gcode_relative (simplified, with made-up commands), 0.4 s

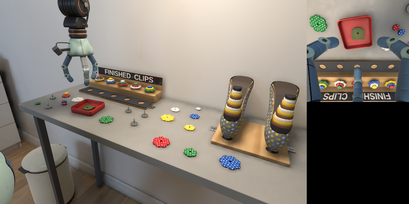R 397 57 932, 0 1 -100, 52 86 0, 78, tips 0 -46 146, 41 24 146, -41 24 146. Base. Camera -83 -496 1136, 81 42 -40, 47 -88 2

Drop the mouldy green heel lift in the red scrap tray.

G91 G1 X0.7 Y0.2 Z11.2 A0.0 B0.0 C0.0 S79.6
